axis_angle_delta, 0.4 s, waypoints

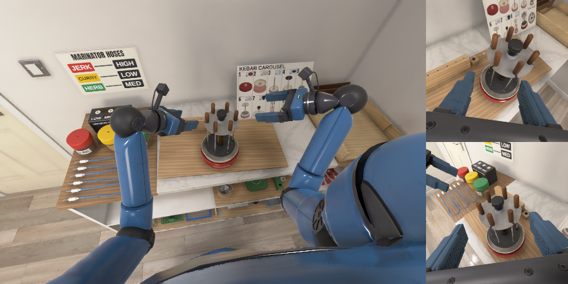R 475 -330 1278, 62 61 -49, 70 -71 0, 94. L 539 -77 1242, 42 -66 -62, -84 -54 0, 66. Base. Camera 99 -23 1709, 56 -19 -81, -32 -95 0

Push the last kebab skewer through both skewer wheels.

right position: 0.0 -0.1 0.0
left position: -1.3 2.1 0.4; rotation: -0.81 0.30 -0.51 0.4
base: 0.0 0.0 0.0
